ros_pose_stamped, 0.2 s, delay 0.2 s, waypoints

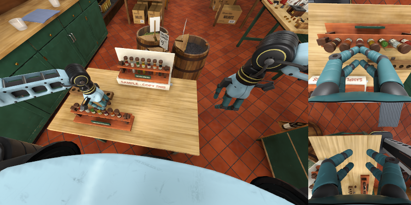R 383 -221 312, 0 0 -100, -100 2 0, 30, tips 19 -23 131, 19 23 131, -19 23 131, -19 -23 131. L 361 335 170, 0 0 -100, 0 100 0, 0, tips 19 7 131, 19 -8 131, -19 -7 131, -19 7 131. Base. Head 9 59. Camera 119 11 687, 50 8 -86, 16 -99 0
right_pose: {position: {x: 0.3834, y: -0.2206, z: 0.3120}, orientation: {x: 0.702, y: -0.713, z: 0.001, w: 0.000}}
right_gripper: {position: 0.0301}
right_thumb: {thumb_x: 0.0185, thumb_y: -0.0231, thumb_z: 0.1309}
right_index: {index_x: 0.0186, index_y: 0.0232, index_z: 0.1311}
right_middle: {middle_x: -0.0186, middle_y: 0.0230, middle_z: 0.1312}
right_ring: {ring_x: -0.0186, ring_y: -0.0228, ring_z: 0.1310}
left_pose: {position: {x: 0.3610, y: 0.3352, z: 0.1699}, orientation: {x: 0.002, y: -1.000, z: -0.001, w: 0.000}}
left_gripper: {position: 0.0000}
left_thumb: {thumb_x: 0.0187, thumb_y: 0.0069, thumb_z: 0.1311}
left_index: {index_x: 0.0186, index_y: -0.0078, index_z: 0.1311}
left_middle: {middle_x: -0.0186, middle_y: -0.0075, middle_z: 0.1312}
left_ring: {ring_x: -0.0186, ring_y: 0.0075, ring_z: 0.1312}
base: {forward: 0.0000, left: 0.0000, turn_left: 0.000}
head: {pan: 0.158, tilt: 1.037}

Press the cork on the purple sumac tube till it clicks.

right_pose: {position: {x: 0.3837, y: -0.2204, z: 0.3118}, orientation: {x: 0.698, y: -0.716, z: 0.002, w: 0.004}}
right_gripper: {position: 0.0304}
right_thumb: {thumb_x: 0.0185, thumb_y: -0.0229, thumb_z: 0.1309}
right_index: {index_x: 0.0186, index_y: 0.0236, index_z: 0.1313}
right_middle: {middle_x: -0.0186, middle_y: 0.0224, middle_z: 0.1304}
right_ring: {ring_x: -0.0186, ring_y: -0.0224, ring_z: 0.1304}
left_pose: {position: {x: 0.3650, y: 0.3358, z: 0.1579}, orientation: {x: -0.002, y: -1.000, z: 0.001, w: 0.003}}
left_thumb: {thumb_x: 0.0188, thumb_y: 0.0013, thumb_z: 0.1294}
left_index: {index_x: 0.0186, index_y: -0.0004, index_z: 0.1285}
left_middle: {middle_x: -0.0186, middle_y: 0.0000, middle_z: 0.1285}
left_ring: {ring_x: -0.0186, ring_y: -0.0001, ring_z: 0.1285}
base: {forward: 0.0001, left: 0.0001, turn_left: 0.001}
head: {pan: 0.160, tilt: 1.037}
